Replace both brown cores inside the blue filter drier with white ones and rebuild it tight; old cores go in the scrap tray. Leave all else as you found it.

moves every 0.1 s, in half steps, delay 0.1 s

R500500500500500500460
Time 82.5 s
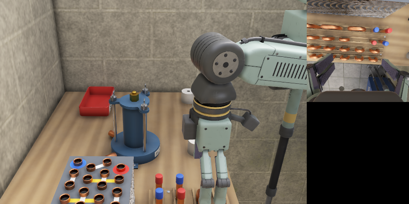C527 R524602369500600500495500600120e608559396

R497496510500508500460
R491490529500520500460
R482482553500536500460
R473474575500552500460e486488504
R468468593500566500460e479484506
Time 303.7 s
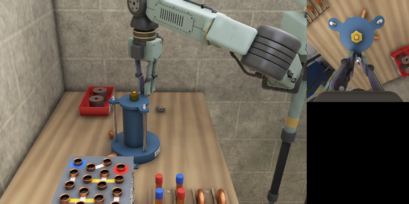C527 R493596465500600500416500555019e560550406

R500500500500544500500
R500500500500586500500e482536490
R500502500500608500500
R499500502500608500500e480542493
R499500502501610498500e483536496
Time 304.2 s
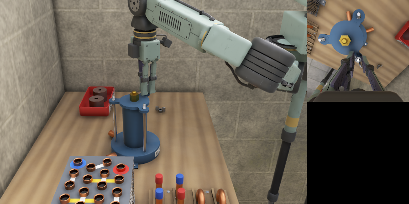C527 R494596464500600500459500591019e557556404

R499500502501610498500e494510500
R499500502500608500500e498504499
R500500503500608500500e503494500
R500500503500612500500e500500500
R502500501500610500500e504492501
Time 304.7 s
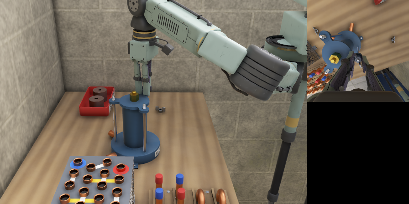C527 R493596464500600500551500586019e555560404

R502500501500608500500e496508499
R500500500500610500500e500500500
R500498500501610498500e497506500
R502498501501608498500e503496500
R502498501500608500500e498502499
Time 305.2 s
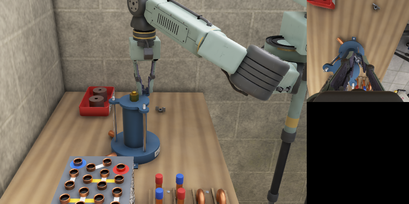C527 R493596464500600500600500506019e555560404

R502498501500600500500e506490500
R500498500500568500500e507488501
hold
R501498498
R501498498500500500497
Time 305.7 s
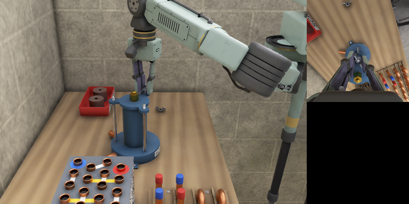C527 R493596465500600500587500451020e556559404

R501498498500500500514
hold
R500498500
hold
hold
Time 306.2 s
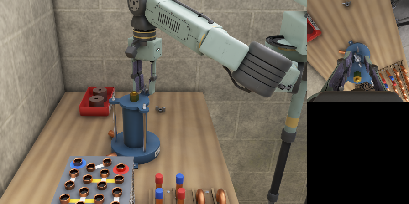C527 R493595464500600500587500451034e556559404

hold
R500476500
R497452497500498500500
R489438488500486500500e503464515
R477446475500468500500e505462515
R457466455500440500500e504468514
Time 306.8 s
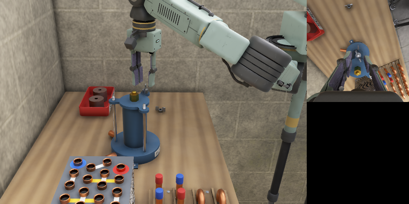C527 R493588464500600500589500454034e556555406

R438490437500418500500e498476514
R423502421500398500500e494480516
R421508420500396500500e486484520
R430512430499408502500e483492517
R446518443499426502500e484498513
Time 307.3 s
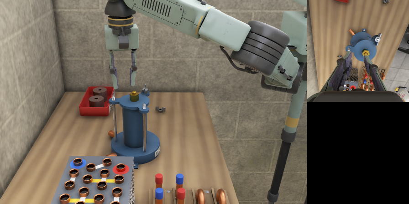C527 R477584448501600501597499524034e555549410

R464518465499452502500
R480516480499474502500
R483522486499480502500
R480534480499474502500
R472558471499462502500
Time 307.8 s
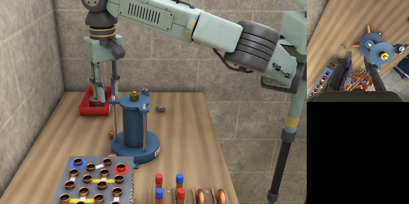C527 R468588439501600500579499562034e551549412

R464582462500450500500e484530494
R457604455500442500500e478540495
R454612453499438502500e475548495
R457610455499440502500e473552498
R461600459499446502500e476548501
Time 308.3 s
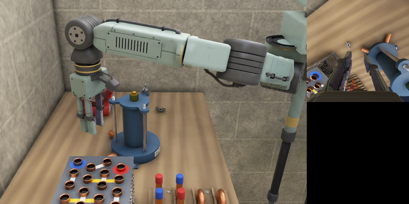C527 R459610429501600500545500590034e546558411

R469578468499460502500e479538503
R477556478499472502500
R488526490499486502500
R497508497
hold
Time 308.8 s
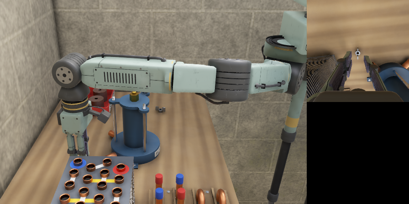C527 R452628422501600500513500599034e541568412

R501500498502500501500
R500500500
R500502500500500500500
R499516502
R499532502
